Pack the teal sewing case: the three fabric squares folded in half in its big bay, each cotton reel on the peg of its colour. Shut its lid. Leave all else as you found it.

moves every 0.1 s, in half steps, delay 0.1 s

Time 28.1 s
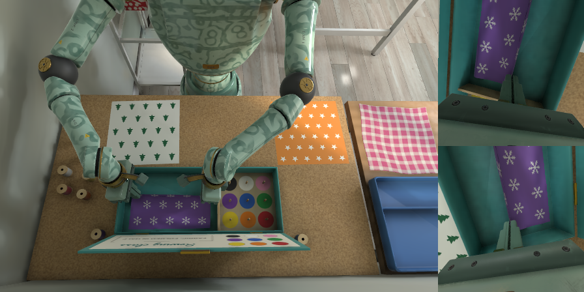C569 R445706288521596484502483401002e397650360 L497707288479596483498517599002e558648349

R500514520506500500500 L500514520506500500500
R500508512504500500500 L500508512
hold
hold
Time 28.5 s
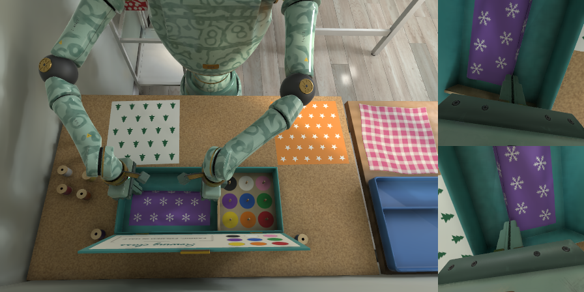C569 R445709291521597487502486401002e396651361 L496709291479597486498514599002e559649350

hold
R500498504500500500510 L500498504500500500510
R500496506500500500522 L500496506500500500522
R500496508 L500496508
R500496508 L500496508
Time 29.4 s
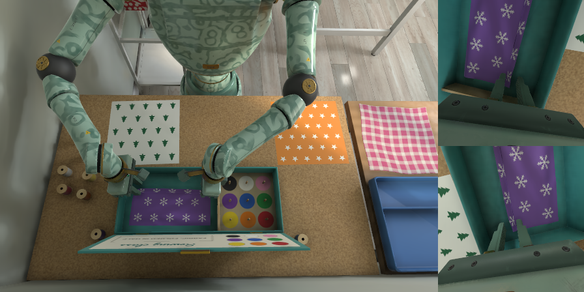C569 R445706294521597488502488401024e394650362 L497708293479597488498512599024e561649349

R500480512506500500500 L500478512506500500500
R500472512506500500500 L500472512
R500468510504500500500 L500468510504502500500
R500464512504500500506 L502464512506502500506
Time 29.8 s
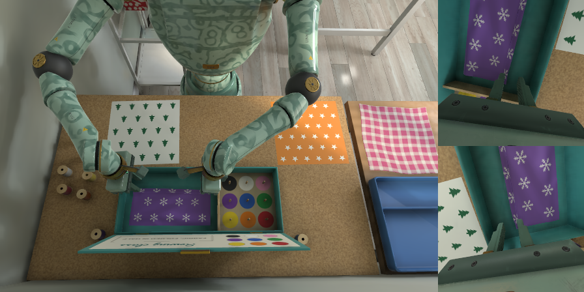C569 R445702296521597492502491400027e393647361 L496703296479597491498509600027e562646348

R506452516506500500500 L506452516506500498500
R510438522506500500506 L510438522504500498506
R512430526504500500500e490474500 L512430526504500500500
R512434526504500500500 L512434526504500500500
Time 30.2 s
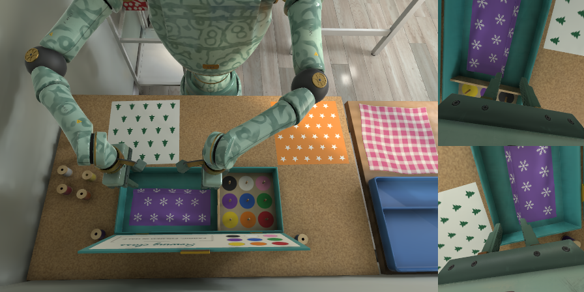C569 R446691300521598495502495400039e391641361 L498691299480598494498506600039e567639347

R508460516 L508460516504500500500
L502488506
hold
hold
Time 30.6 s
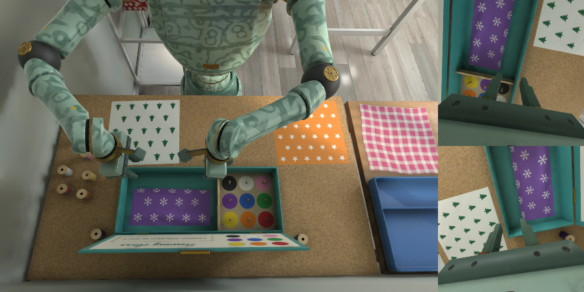C569 R447684303520598497502496400039e391639361 L499684302479598496498503600039e568636347

R500498502 L500498502
B500507500
B500518500
B500531500
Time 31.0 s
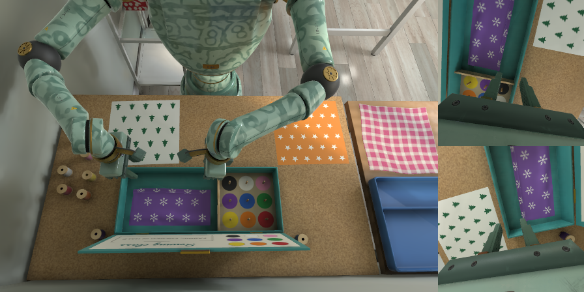C569 R448684303521598497502496400039e394639361 L500684302480598496498503600039e572636347

B500543500
B500551500
B500558499
B500561499
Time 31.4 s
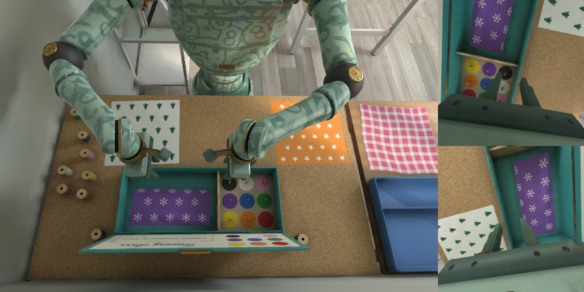C569 R468684303521598497502496400039e415639361 L520684303480598496498503600039e593636347

B500561500
B500558500
B500553500
B500544500
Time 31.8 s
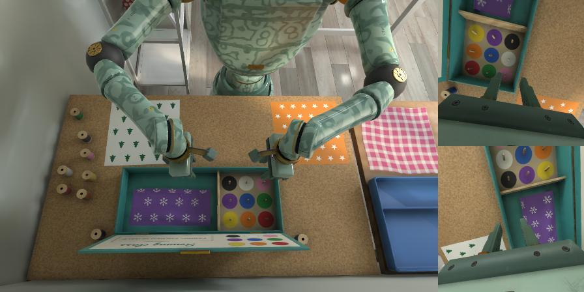C569 R494683304520598497502496400039e440639362 L546684303479598496498503600039e618636348

B500533500
B500521499
B500509500
hold
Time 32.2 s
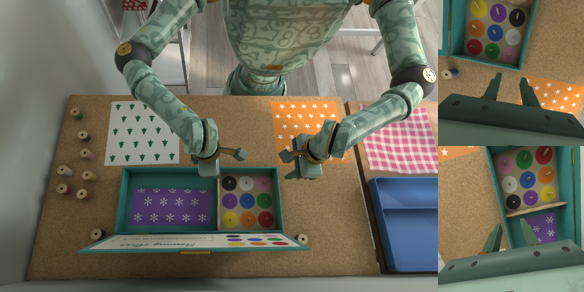C569 R507683304520598497502496400039e451639362 L559684303479598496498503600039e628636348

hold
hold
hold
R534500523 L534500525
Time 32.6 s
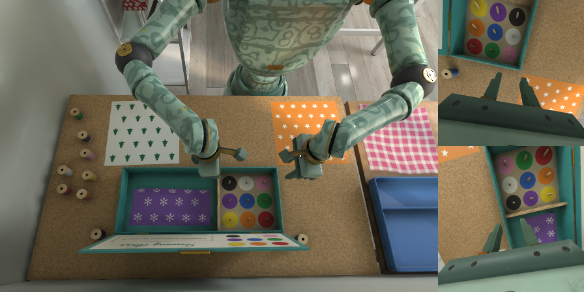C569 R507683304521598497502496400039e450639362 L558684303479598496498503600039e628636348

R565504545502500500503 L565504547502500500503
R581504553502498500500 L581504557
R579504553502498500500 L579504557504498500500
R577504553504498498500 L577506557504498500500
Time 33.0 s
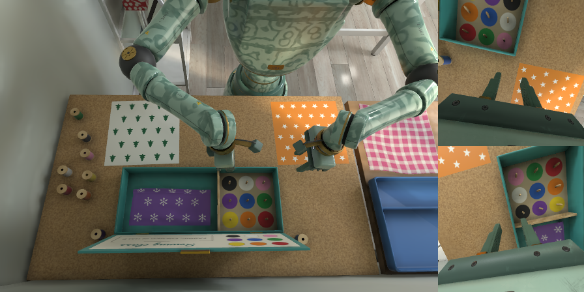C569 R520684313520598498503497400042e454641360 L571685312479598497498503600042e646638353

R577504553 L577506557504498500500
R577504553 L579504557
R575506553502498500503 L577506555502498500503
R565514549 L567514553
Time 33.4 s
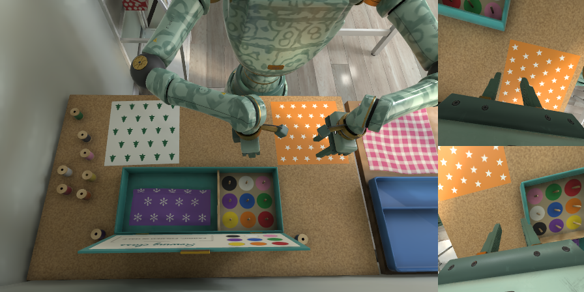C569 R537686324520598500503499400042e462644356 L588686324479598498496501600044e664639363

R555522549e534530493 L555522551
R549524547 L549524549
R549524549 L549524549
R549522547500500498500 L549524549502500500500
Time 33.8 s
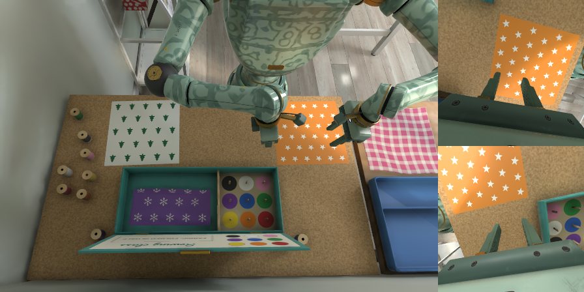C569 R549690334520598500504500400045e470650354 L600691335479598498496501600045e676641373

R549524547 L549524549
R549526549 L549526549
R545526545 L545526545
R531530533500498500500 L532530531
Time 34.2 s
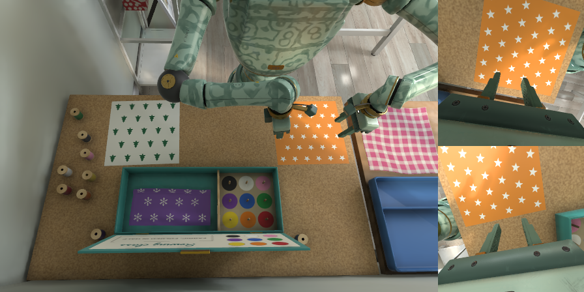C569 R559696345521598501504500400045e478656354 L611697345479598499496501600045e685641386

R516536518e510510502 L516536516
R506540510e502510504 L506540510
R506538508 L504538508
R504536506 L504536506
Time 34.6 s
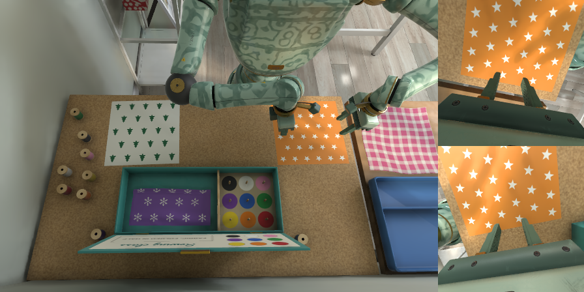C569 R563704348520598501504500400045e480659355 L614705349479598499496500600045e686643389

R502532502 L502532504
R500520500e498502502 L500520500
L500506500
R498500500
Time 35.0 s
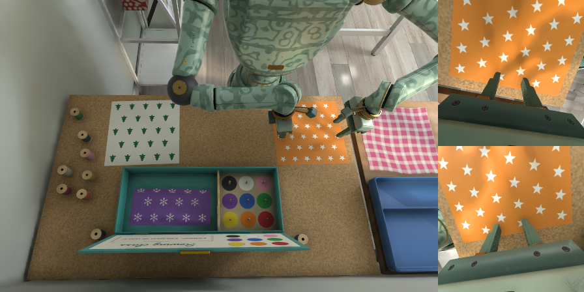C569 R563710349520598501504500400045e480660355 L615711349479598499496500600045e686645390

hold
hold
hold
R500502500 L500502498
R500506500 L500508498
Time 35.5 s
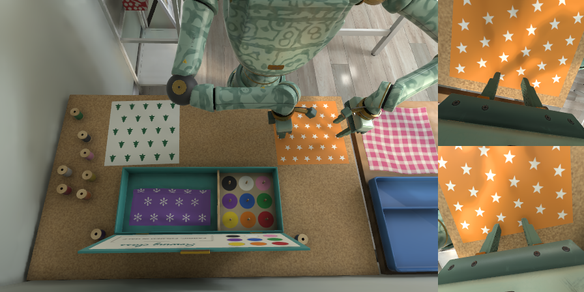C569 R563710349520598501504500400045e480660356 L615711350479598499496500600045e686645390

R500510498 L498510498
R500508498 L500508500
R500508500500500500497 L500504500
R500508500500500500496 L500504500500498500497
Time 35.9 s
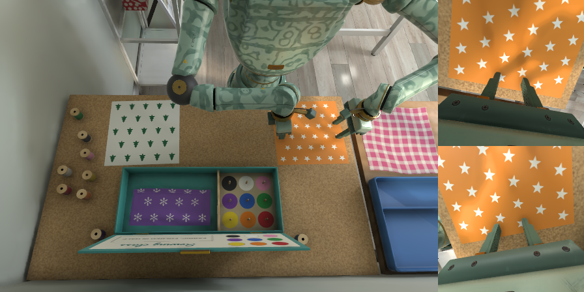C569 R563711348520598501504500400045e480660356 L615712349479598499496500600045e685646390

R500506498500500500490
L500504500500500500500
L500504498500500500493
hold
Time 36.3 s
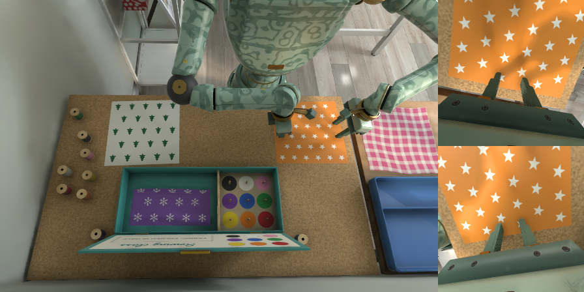C569 R563711348520598501505501400035e480660356 L615712349479598499496500600036e685646389

hold
hold
R500506498498500500491 L500504498500500500490
hold
hold
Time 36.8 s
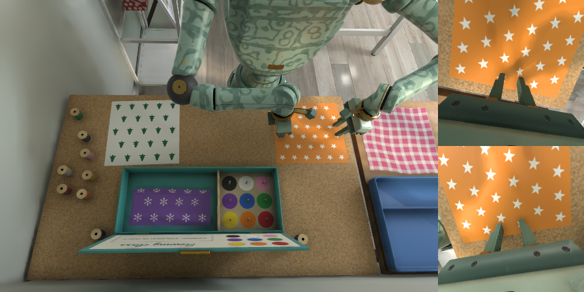C569 R563711349520598501505500400027e480660356 L615712349479598499496500600027e685646389

hold
R500506498500500500490 L500504498500500500490
hold
hold
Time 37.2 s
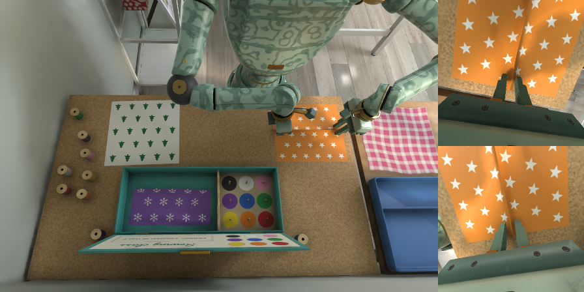C569 R563711349520598501505500400018e480660356 L615712349479598499496500600017e685646389

hold
R500506498498500500491 L500504500498500500491
hold
hold
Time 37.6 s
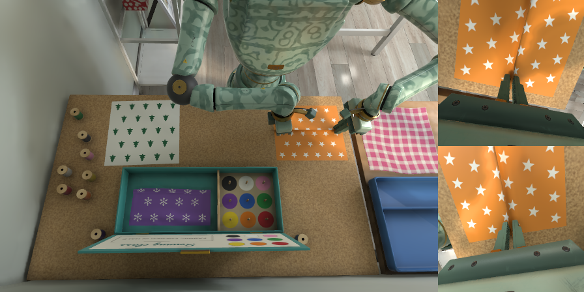C569 R563711349520598501505500400009e480660356 L615712349479598498496501600007e685646389

hold
R500506498500500500495 L502502500502500500495
hold
hold
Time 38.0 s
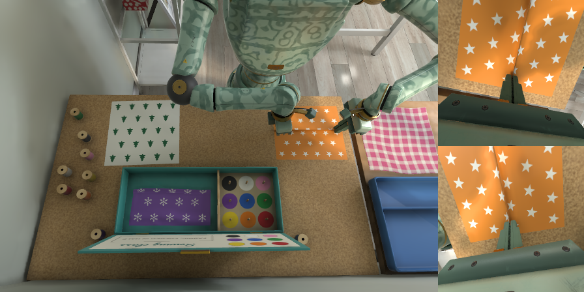C569 R563711349520598501505500400002e480660356 L615712349479598499496500600002e685646389

hold
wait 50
R500492498 L500490498
R500478498 L500476498
R500468500 L502466500
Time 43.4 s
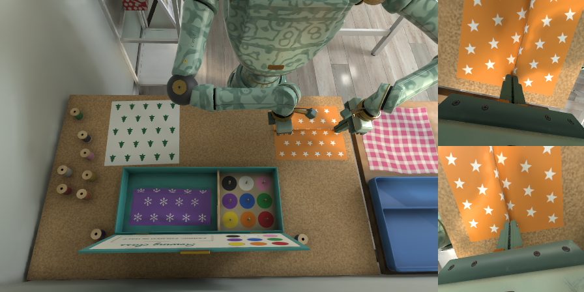C569 R563709348520598501505500400002e480659355 L615710349479598499496500600002e686645389

R500464500 L502464502
R500456500 L500458502
R500450500 L500452500
R500448500 L500448502
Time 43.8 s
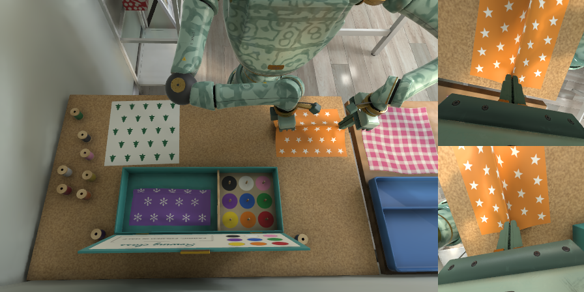C569 R563700348520598501505500400002e480654353 L615701349479598499496500600002e687641389

R500446502 L500446502
R500446502 L500448500
R498448498 L498448498
R486450486498500500500 L486450492498498500500
